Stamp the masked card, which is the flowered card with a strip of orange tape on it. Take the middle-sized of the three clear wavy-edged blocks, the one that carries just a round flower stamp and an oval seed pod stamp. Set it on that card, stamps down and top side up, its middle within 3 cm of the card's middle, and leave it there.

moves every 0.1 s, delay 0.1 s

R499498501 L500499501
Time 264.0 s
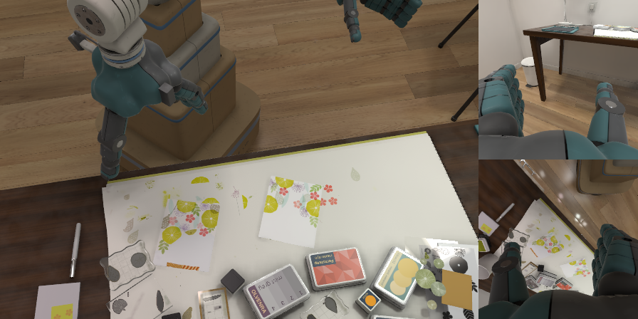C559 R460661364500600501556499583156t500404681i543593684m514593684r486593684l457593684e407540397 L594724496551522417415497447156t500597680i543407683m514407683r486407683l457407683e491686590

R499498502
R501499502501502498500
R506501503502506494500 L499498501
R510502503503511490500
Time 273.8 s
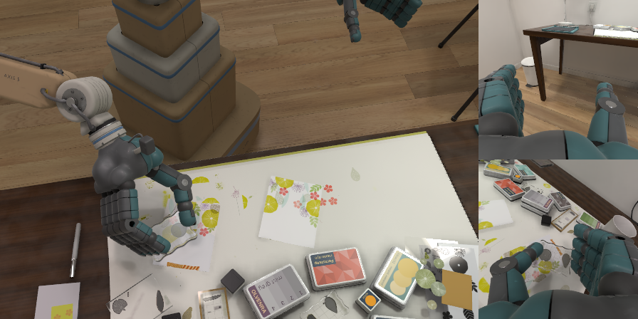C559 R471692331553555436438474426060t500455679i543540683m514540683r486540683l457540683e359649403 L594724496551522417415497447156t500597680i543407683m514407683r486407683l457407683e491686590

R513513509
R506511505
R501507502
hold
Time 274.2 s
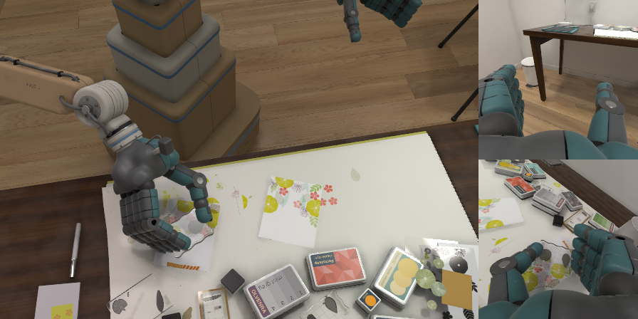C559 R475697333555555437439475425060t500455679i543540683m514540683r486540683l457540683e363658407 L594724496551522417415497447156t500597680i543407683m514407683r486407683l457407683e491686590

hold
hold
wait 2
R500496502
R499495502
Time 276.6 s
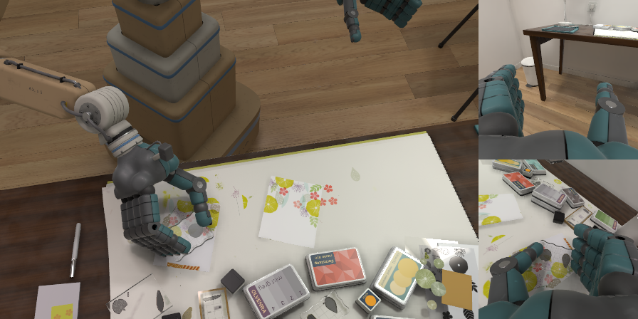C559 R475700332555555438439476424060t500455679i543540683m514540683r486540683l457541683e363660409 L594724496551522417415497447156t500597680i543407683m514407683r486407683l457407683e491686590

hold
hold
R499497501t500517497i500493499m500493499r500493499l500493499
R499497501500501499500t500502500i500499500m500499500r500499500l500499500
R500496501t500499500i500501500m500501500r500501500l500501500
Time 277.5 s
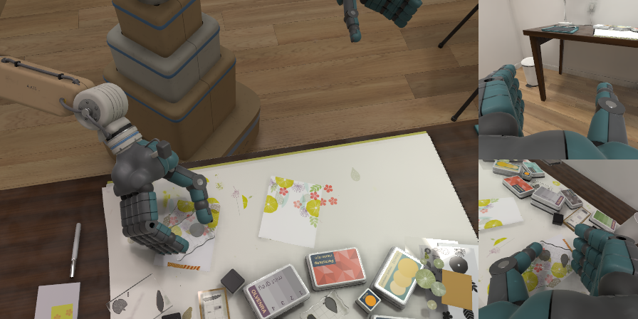C559 R475696333555555437437478425065t500453680i543543683m514543683r486543683l457543683e362657407 L594724496551522417415497447156t500597680i543407683m514407683r486407683l457407683e491686590

R494470508499501500500t500487500i500514500m500514500r500514500l500514500
R489465513t500482500i500518500m500518500r500518500l500518500
R485463518499502501500t500483500i500516500m500516500r500516500l500516500
R483467520
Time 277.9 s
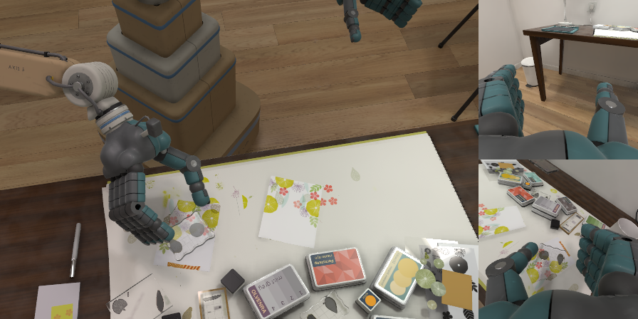C559 R470683338553555436436477427095t500439680i543560683m514560683r486560683l457560683e355639399 L593724496551522417415497447156t500597680i543407683m514407683r486407683l457407683e491686590

R484474520t500493500
R487482516
R490488512
R494493507
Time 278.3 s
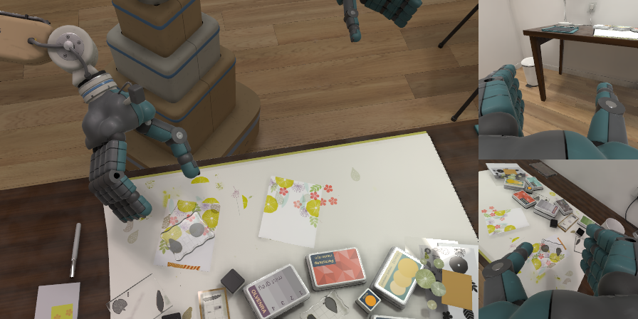C559 R465676344553555436436476427106t500433680i543565683m514565683r486565683l457565683e351613393 L594724496551522417415497447156t500597680i543407683m514407683r486407683l457407683e491686590

hold
hold
hold
hold
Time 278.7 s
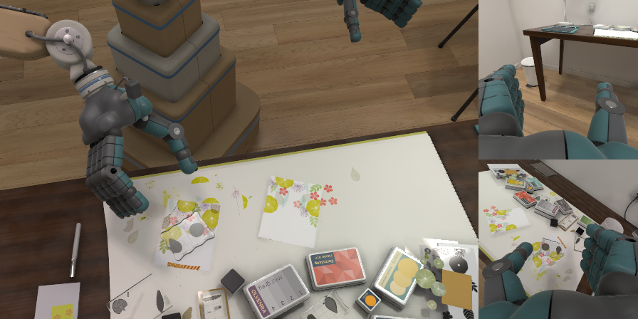C559 R464675345553556436436476427106t500432680i543565683m514565683r486565683l457565683e352611392 L594724496551522417415497447156t500597680i543407683m514407683r486407683l457407683e491686590

hold
hold
hold
hold
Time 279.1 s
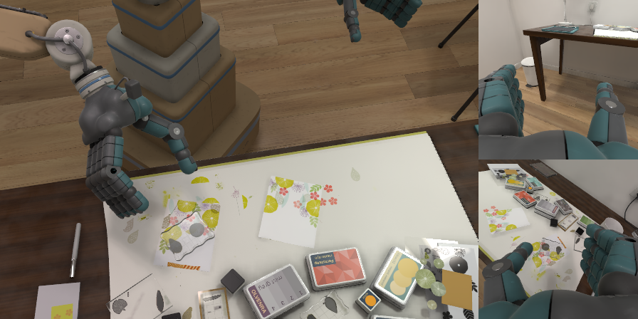C559 R464675345553556436436476427106t500432680i543565683m514565683r486565683l457565683e352611392 L594724496551522417415497447156t500597680i543407683m514407683r486407683l457407683e491686590

hold
hold
hold
hold
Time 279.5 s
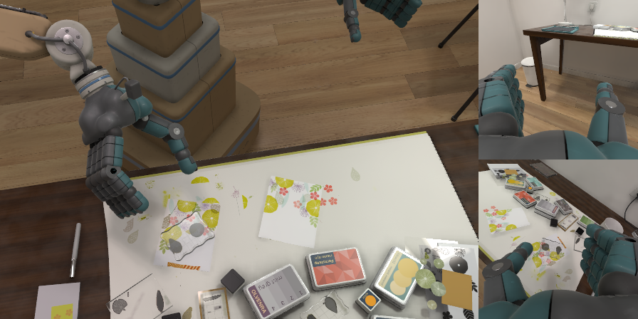C559 R464675345553556436436476427106t500432680i543565683m514565683r486565683l457565683e352611392 L594724496551522417415497447156t500597680i543407683m514407683r486407683l457407683e491686590

done
